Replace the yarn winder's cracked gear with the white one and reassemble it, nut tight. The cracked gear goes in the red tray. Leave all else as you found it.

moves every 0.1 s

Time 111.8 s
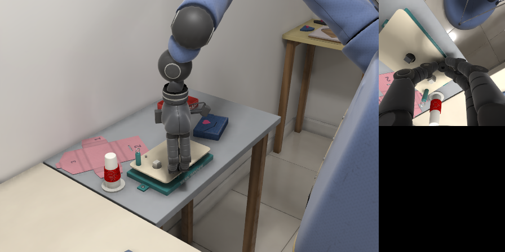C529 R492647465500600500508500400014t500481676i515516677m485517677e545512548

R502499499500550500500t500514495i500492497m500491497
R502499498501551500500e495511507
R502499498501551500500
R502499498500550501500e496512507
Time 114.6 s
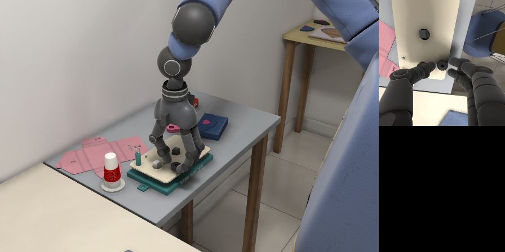C529 R492645465500600500589500454029t500474677i515525678m485525678e548505543

R500499498500451500500
R500499497500451500500e503490490
R500499497500451500500
R500499498500450499500e504490489
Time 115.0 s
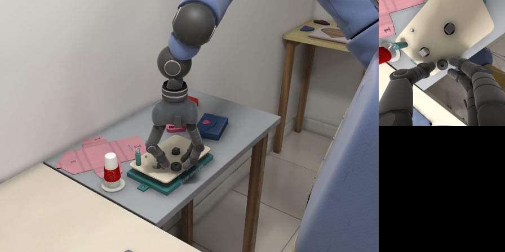C529 R492645464500600500597500524029t500474677i515525678m485525678e550501539

R501499498500449499500
R501499498500449500500e505489489
R501499498500449500500
R501499498500448500500
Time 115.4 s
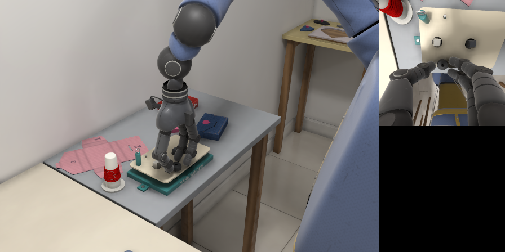C529 R492645464500600500554500584029t500474677i515525678m485525678e552496533

R502499498500449500500e505490489
R502499499500449500500
R502498499500450500500e505490488
R502500499500451499500
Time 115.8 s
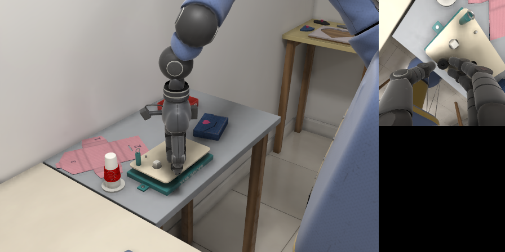C529 R493645464500600500484500599029t500474677i515525678m485525678e554491528

R501499499500451499500e504491488
R501499500500451499500
R501500499500451500500e505492488
R501501500500451500500
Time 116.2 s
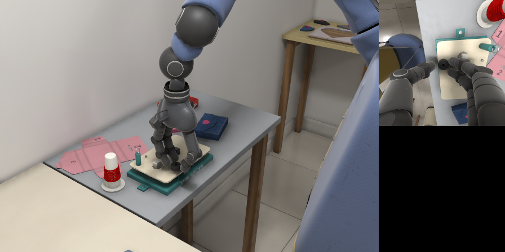C529 R493645464500600501423500563029t500474677i515525678m485525678e556487523

R501502500500457500500e502494490
R501501499500471500500
R501501500500482500500
R500501499500486499500
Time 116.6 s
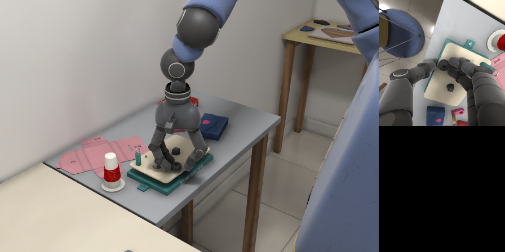C529 R493646464500600500404500527029t500474677i515525678m485525678e557485519

R500502499500487500500e502493482
R500501499500488500500e510480456
R501499499500492500500e510482460
hold
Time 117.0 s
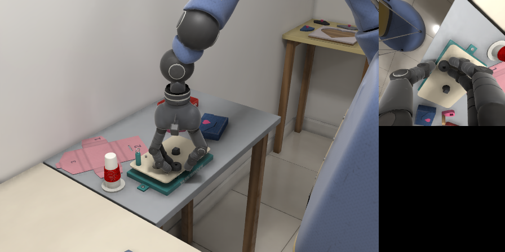C529 R493646464500600501401500513029t500474677i515525678m485525678e560479506

hold
hold
hold
hold
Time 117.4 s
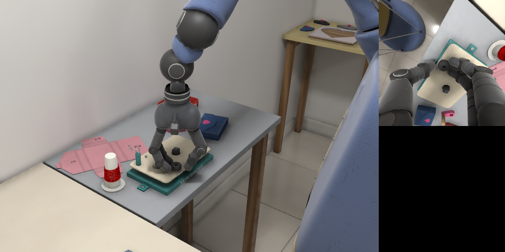C529 R493647465500600500401500513029t500474677i515525678m485525678e560479506

hold
R501499498
hold
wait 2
Rt500505500i500496500m500494500
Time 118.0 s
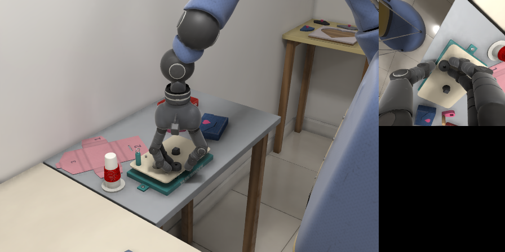C529 R493646464500600500401500513029t500474677i515525678m485525678e560479506

hold
R499499499500501500500t500505500i500496500m500494500
Rt500505500i500501500m500500499
R501500498500502500500t500505500i500501500
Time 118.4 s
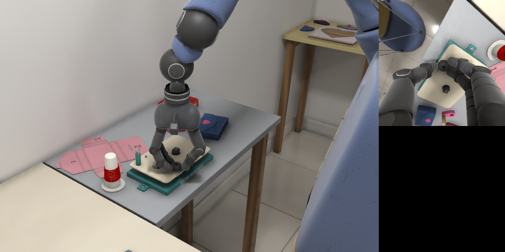C529 R493646464500600500401500514020t500480677i515522678m485521679e560479506

R501499498500505500500t500501500i500499500m500497499
R500499498501517500500t500504498i500494499m500491498
R499499498501530500500t500509496i500490497m500486496e495505508
R499500498500540500500t500513494i500489496m500486496
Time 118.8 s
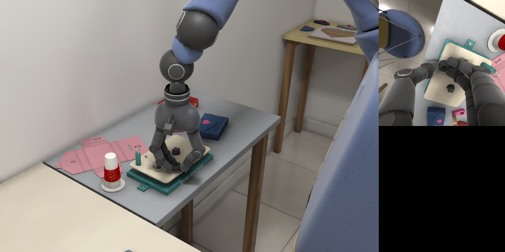C529 R493647464500600501407500537015t500482676i515520678m485519678e559480508

R500499498500546501500m500488496e495508516
R500499498500549501500t500513494i500491497
R500499498500551500500e494509514
R499499499500551500500t500513495
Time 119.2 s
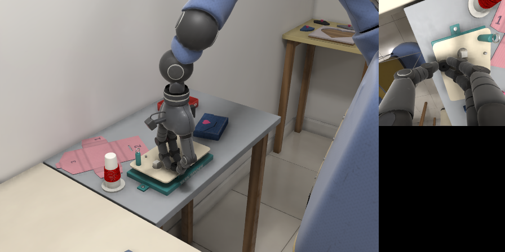C529 R493647464500600500453500588014t500482676i515519677m485518678e557484515

R499499499501551500500
R499499499501552500500e494510516
R500499499500552501500
R500499500500551501500e495510515
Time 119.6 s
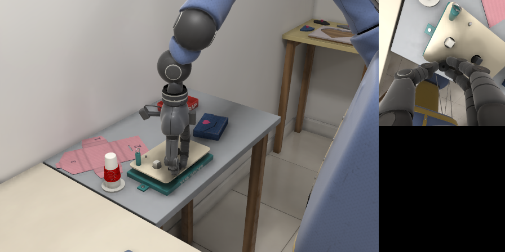C529 R492647463500600500527500596014t500482676i515519677m485518678e555488522

R500499500500551500500
R500499500501551500500
R501499500501552500500e494511514
R501499500501552500500
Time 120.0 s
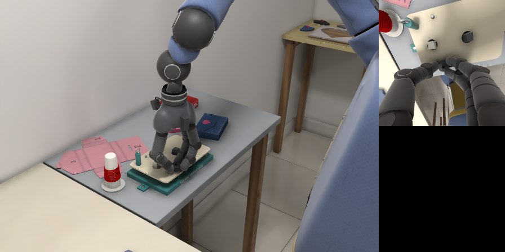C529 R491647464500600500585500552014t500482676i515518677m485517678e553492528

R501499501500551500500e495511513
R501499501500551500500
R502499500501551500500e495511512
R502499500501550500500
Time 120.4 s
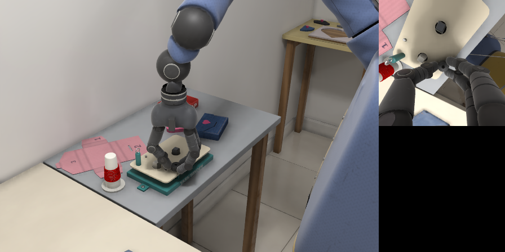C529 R491647465500600500598500480014t500481676i515518677m485517678e551497534

R502499500501549500500e495511512
R503499500500549500500e496510512
R503499500500549500500
R503499499500550500500e495512512
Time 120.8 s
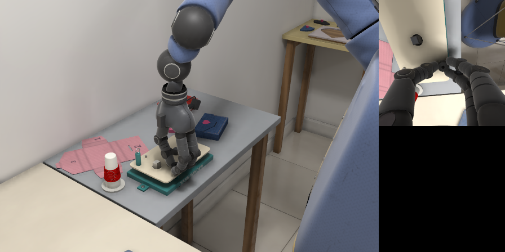C529 R491647465500600500561500421014t500481676i515518677m485517678e549501539

R503499499501550500500
R503499498501549500500e495511510
R503499498500548500500
R503499498500549500500e497511510
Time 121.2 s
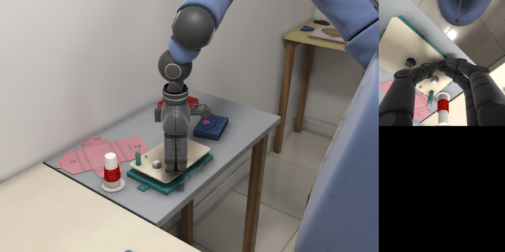C529 R492647465500600500493500400014t500482676i515518677m485517678e548506543

R503499498500549500500
R503498497500549500500e496510508
R502499497500549500500
R502499497500549500500e495511508
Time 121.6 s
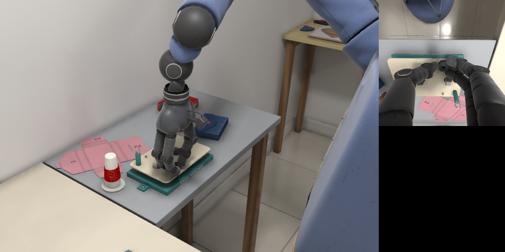C529 R493647465500600500429500430014t500482676i515519677m485518678e546510547

R502498497500545500500
R501499497500540500500
R501499497500527500500e497506504
hold
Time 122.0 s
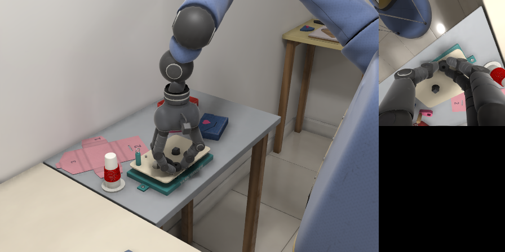C529 R493647465500600500402500479014t500482676i515519677m485518678e545514549

R500498498501502500500m500490497
R500498498
R500499498500500500500t500512495i500492497m500491497
R500498498500499500500t500506498i500496499m500496499
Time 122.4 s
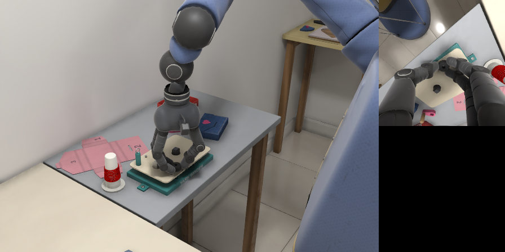C529 R493647465500600501402500481014t500482676i515519677m485518678e544513548

R500497498500496500500t500499500i500501500m500501500
R500495498500486500500t500498500i500502500m500502500
R500494499500473500500t500497500i500503500m500503500
R500494499500462500500t500497500i500504500m500503500e507491497
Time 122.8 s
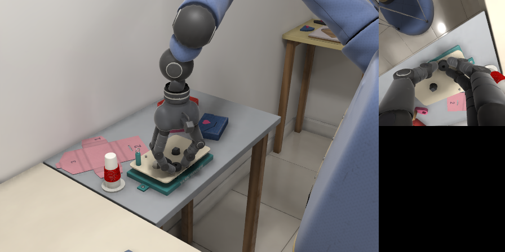C529 R493645465500600501408500462019t500480676i515521678m485521679e545512548

R500496499500455499500t500495500i500504500m500504499e507489495
R499497500500451499500i500502500e505490494
R499498500500451500500t500497500
R499500500500451500500t500498500m500501500e504491494
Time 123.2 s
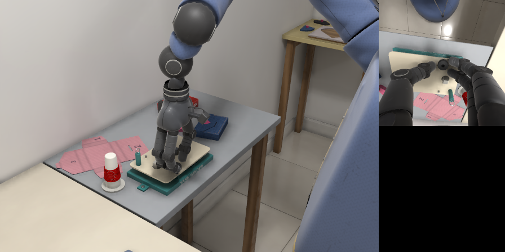C529 R492644465500600500453500412027t500475677i515525678m485524678e548507545

R499500499500451499500
R499498498500451499500e504490490
R499499498500451500500
R499499499500451500500e504490491
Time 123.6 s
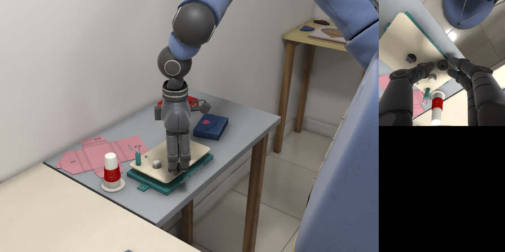C529 R492645465500600500523500403029t500474677i515525678m485525678e549503541

R499499499500451500500
R499499498500451500500e504490490
R499499498500451500500
R500498498500451500500e504490488
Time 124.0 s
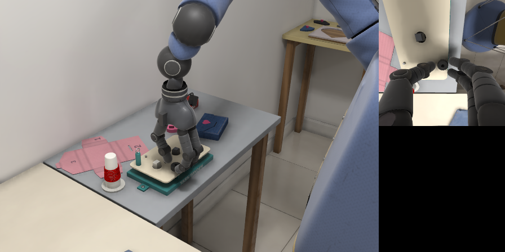C529 R491645465500600500581500442029t500474677i515525678m485525678e551498537

R500499498500451499500
R500499498500450500500e503490487
R500499498500449500500
R501499497500449500500e504490487
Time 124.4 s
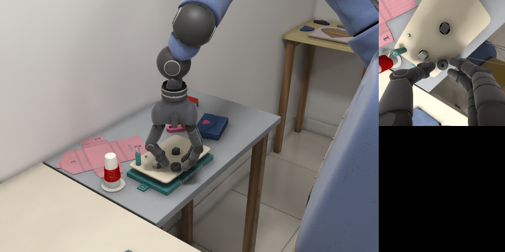C529 R491645464500600500599500511029t500474677i515525678m485525678e553494531

R501499498500449500500
R501499497500448500500e504491487
R501499498500448499500
R501499498500449499500e505490485
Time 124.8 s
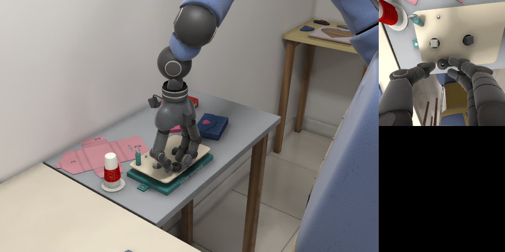C529 R492645464500600501565499576029t500474677i515525678m485525678e555489525

R501499498500449500500
R502499499500449500500e506491486
R502499499500448499500
R502499499500448499500e505491486
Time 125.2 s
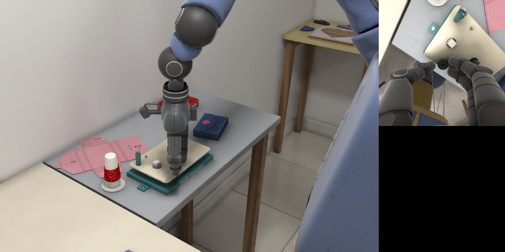C529 R492645464500600501495499600029t500474677i515525678m485525678e557485518

R502499499500449500500
R502499499500449500500e505491486
R501500500500449499500
R501501500500450499500e502494485
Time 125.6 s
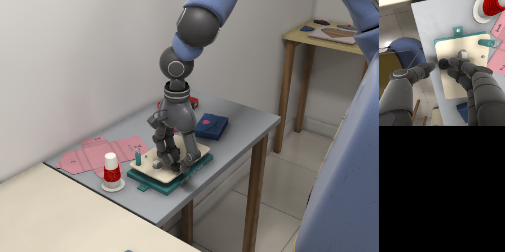C529 R493645464500600501428500570029t500474677i515525678m485525678e559481512

R500502500500453500500
R501504500500458500500e500496487
R501504499500469500500e498498490
R500501500500484500500e499500496
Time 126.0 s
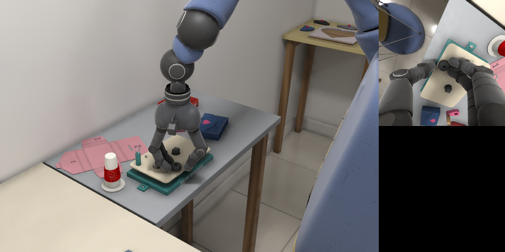C529 R493647464500600501402500517029t500474677i515525678m485525678e560479506

hold
R500499499
hold
Rt500505500i500496500m500496500
